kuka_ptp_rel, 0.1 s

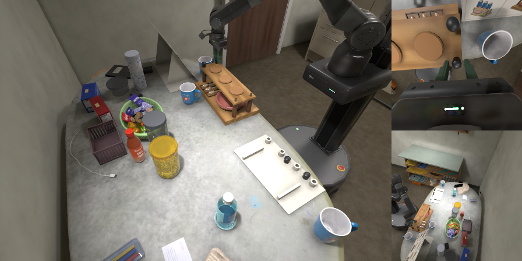R joints 35 58 66 0 56 -35, 520 -409 148, 0 0 -100, 0 -100 0, 36. Torso joints 514. Base. Camera 1053 553 748, -25 -64 -73, -91 41 -5

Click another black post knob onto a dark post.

PTP_REL {A1 -0.47, A2 -1.22, A3 0.60, A4 0.00, A5 0.68, A6 -0.28}
